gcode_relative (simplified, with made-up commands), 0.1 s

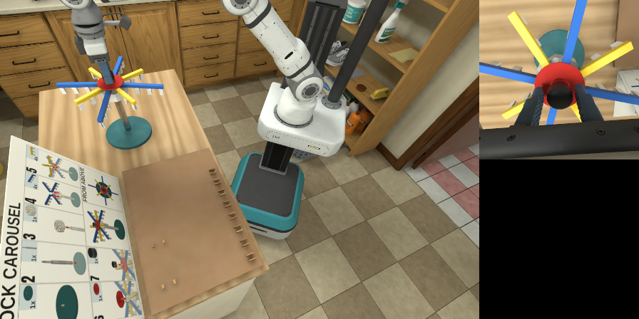R 371 -568 1131, 0 0 -100, 77 64 0, 42. Base. Camera 892 -51 1605, -60 -10 -80, -28 96 9

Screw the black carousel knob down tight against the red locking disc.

G91 G1 X0.0 Y0.0 Z0.0 A0.0 B0.0 C0.2 S3.6
